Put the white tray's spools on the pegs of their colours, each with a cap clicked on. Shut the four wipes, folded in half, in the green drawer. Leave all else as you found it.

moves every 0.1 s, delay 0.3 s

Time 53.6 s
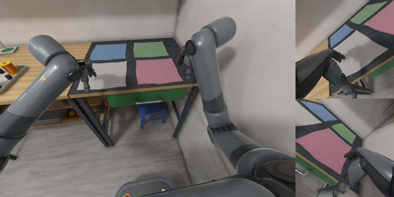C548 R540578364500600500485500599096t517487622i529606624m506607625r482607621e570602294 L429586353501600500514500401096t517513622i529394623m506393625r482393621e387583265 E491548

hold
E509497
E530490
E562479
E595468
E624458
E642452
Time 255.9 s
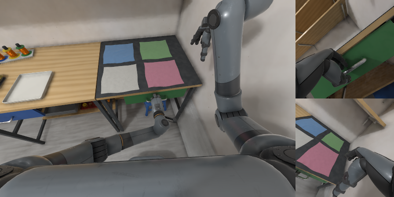C557 R554574361500600500495500600096t517487622i529606623m506607625r482607621e576599289 L512669351489574566512567427028t517476624i525432624m506431625r487460567e446616265 E497557

L500504503503500500500
L500504503
L500503503502500501500
L500502502
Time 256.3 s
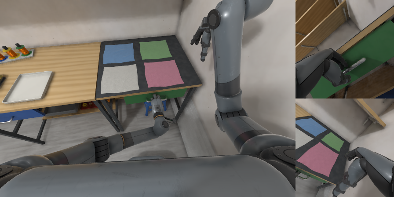C557 R554574361500600500495500600096t517487622i529606623m506607625r482607621e576599289 L512670352489571570512571430027t517475624i525432624m506431625r487460567e449615265 E497557

L500501501501500500500
hold
hold
Lt500499500m500501500
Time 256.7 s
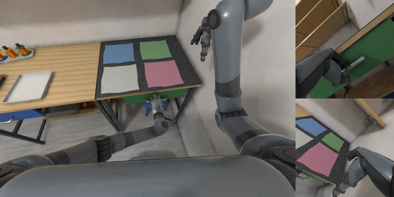C557 R554574361500600500495500600096t517487622i529606623m506607625r482607621e576599289 L512671353488568572511573433027t517475624i525432624m506432625r487460567e451615266 E497557

Lt500495500i500503500m500505500
hold
Li500503500m500505500
Lt499496500i500503500m500505500
Lt499496500i500503500m500505500
Lt500496500i500503501m500505500
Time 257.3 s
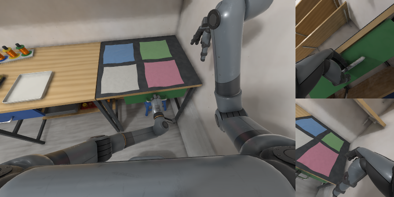C557 R554574361500600500495500600096t517487622i529606623m506607625r482607621e576599289 L512671354488568572511573433020t517471624i525434624m506435625r487460567e451615266 E497557

Lt500496500i500503501m500505500
Lt500496500i500504500m500505500
Lt500496500i499506500m500505500
Lt500495500i499506500m500505500
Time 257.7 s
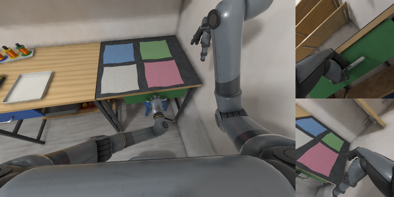C557 R554574361500600500495500600096t517487622i529606623m506607625r482607621e576599289 L512671354488568572511573433011t517467624i525437624m506441625r487460567e451615266 E497557

Lt500501500i499506500
Lt500498499i499506499m500501499
Lt502486495i500506497m500506496r500500498
Lt503475490i499510495m500510494r500500497
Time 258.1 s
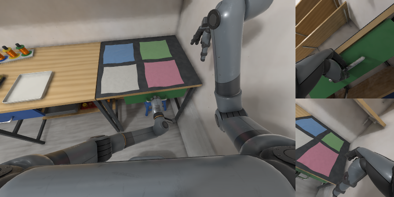C557 R554574361500600500495500600096t517487622i529606623m506607625r482607621e576599289 L512671353488568572511573433004t517464624i525441625m506446625r487460567e451615266 E497557

Lt504469486i499512494m500513493
L500498499r500500497
Lt504474488i499512495r500500497
Lt504474487
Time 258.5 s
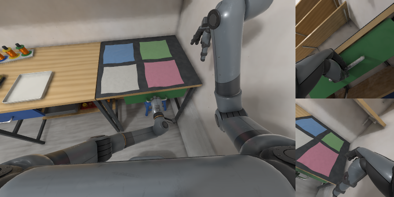C557 R554574361500600500495500600096t517487622i529606623m506607625r482607621e576599289 L512672353488568572511573433000t517461623i524448624m506450623r487460565e451615266 E497557

Lt504473487m500511493r500500497
L500497497
L501497495
L501497493r500499498
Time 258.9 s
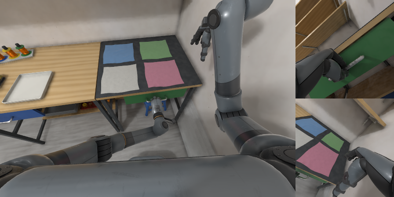C557 R554574361500600500495500600096t517487622i529606623m506607625r482607621e576598289 L512672353488568572511573433000t517459622i524448623m506451623r487460562e451614266 E497557

L501496492
L501497491
L501497491r500499498
L501497491
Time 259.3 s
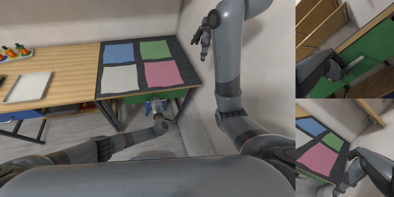C557 R554574361500600500495500600096t517487622i529606623m506607625r482607621e576598289 L512672352488568572511573433000t516459622i524448624m506451623r487459559e451615265 E497557

L501497492
L501497492
L501497492
L501497492
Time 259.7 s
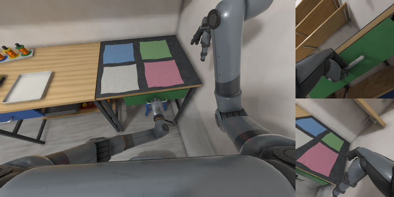C557 R554574361500600500495500600096t517487622i529606623m506607625r482607621e576598289 L513672350488568572511573433000t517459622i524448624m506451623r487458557e450615264 E497557

L501497491
L501497491
L501497491
L501497492
